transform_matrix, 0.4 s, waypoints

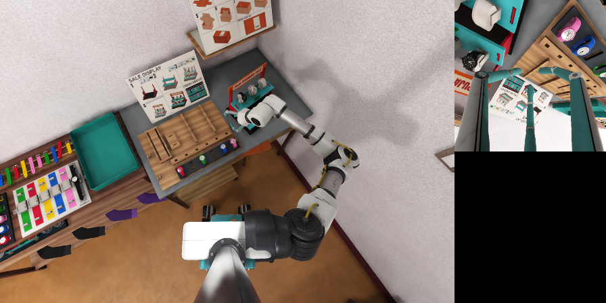R 602 -39 177, 43 39 -81, -62 78 5, 44, tips 0 -28 200, 25 14 200, -24 14 199. Base. Camera 35 -10 1155, 36 0 -93, -2 -100 0
matrix: -0.655 -0.623 0.428 0.602 -0.485 0.781 0.393 -0.039 -0.579 0.050 -0.814 0.177; gripper: 0.044; thumb: 0.000 -0.028 0.200; index: 0.025 0.014 0.200; middle: -0.024 0.014 0.199
base: 0.000 0.000 0.000

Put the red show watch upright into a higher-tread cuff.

matrix: -0.772 -0.570 0.282 0.488 -0.512 0.820 0.255 0.081 -0.377 0.052 -0.925 0.155; thumb: 0.000 -0.028 0.199; index: 0.025 0.014 0.199; middle: -0.023 0.014 0.199
